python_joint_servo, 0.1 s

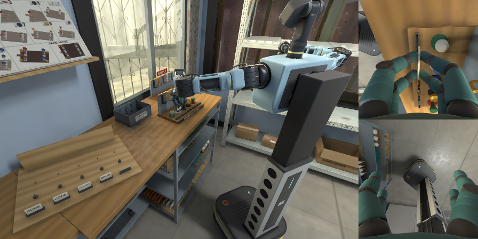R joints 122 84 -110 132 -80 96 1, 347 -301 271, 0 0 -100, -68 -73 0, 112, tips 19 -66 131, 19 66 131, -19 66 131, -19 -66 131. L joints 66 63 -74 87 -100 84 51, 501 374 127, 1 0 -100, 89 46 1, 0, tips 19 8 130, 19 -6 131, -19 -7 131, -19 7 131. Torso joints 824. Base. Camera -505 809 676, 79 -34 -52, -39 -92 0
right.servo_j([2.122, 1.469, -1.919, 2.304, -1.395, 1.681, 0.018])
right.gripper.move(0.112)
right.move_thumb(0.019, -0.066, 0.131)
right.move_index(0.019, 0.066, 0.131)
right.move_middle(-0.019, 0.066, 0.131)
right.move_ring(-0.019, -0.066, 0.131)
left.servo_j([1.158, 1.103, -1.283, 1.525, -1.752, 1.470, 0.884])
left.gripper.move(0.000)
left.move_thumb(0.019, 0.008, 0.130)
left.move_index(0.019, -0.006, 0.131)
left.move_middle(-0.019, -0.007, 0.131)
left.move_ring(-0.019, 0.007, 0.131)
torso.move(0.824)
base.move(0.000, 0.000, 0.000)

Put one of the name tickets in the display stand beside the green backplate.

left.servo_j([1.153, 1.105, -1.285, 1.526, -1.753, 1.464, 0.887])
left.move_thumb(0.019, 0.001, 0.127)
left.move_index(0.019, 0.006, 0.125)
left.move_middle(-0.019, 0.005, 0.125)
left.move_ring(-0.019, -0.005, 0.125)
